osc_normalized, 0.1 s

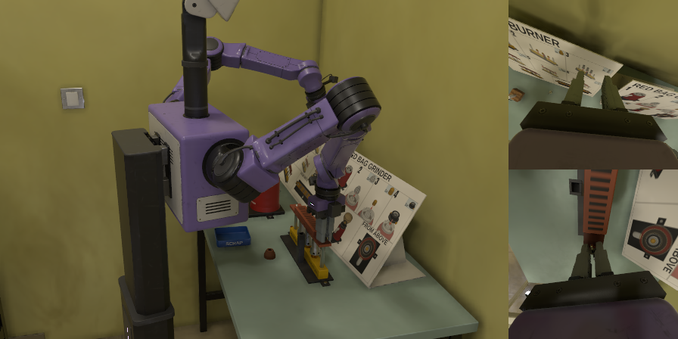R 360 -157 136, 0 0 -100, 100 10 0, 13. L 618 250 320, 47 1 -88, 1 -100 0, 34. Base. Camera -335 -1213 814, 39 85 -36, 91 -41 1

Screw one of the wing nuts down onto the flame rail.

[0.000, 0.000, 0.000, 0.000, 0.000, -0.303, 1.00, 0.000, 0.000, 0.000, 0.000, 0.000, 0.000, 0.28, 0.000, 0.000, 0.000]
